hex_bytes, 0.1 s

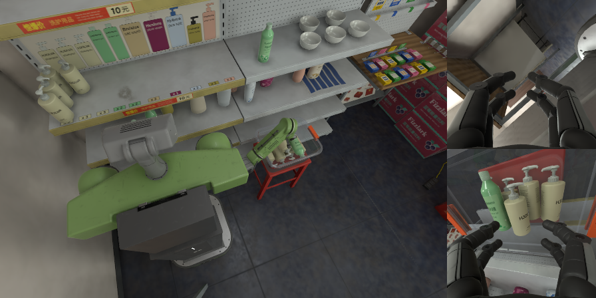R 365 1103 665, 18 94 28, -96 23 -15, 71, tips 19 -44 146, 18 43 146, -18 43 146, -18 -44 146. L -391 1411 74, 20 19 -96, 65 71 27, 20, tips 18 18 146, 18 -18 147, -18 -18 147, -18 18 147. Base. Camera 1863, 0 88 47, 100 0 0

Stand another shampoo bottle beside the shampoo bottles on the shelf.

7FE7E082383D82C76C6FC800800800800800800800800800800800800800800800800800800D8E800800800800800800800800800800800800800800800
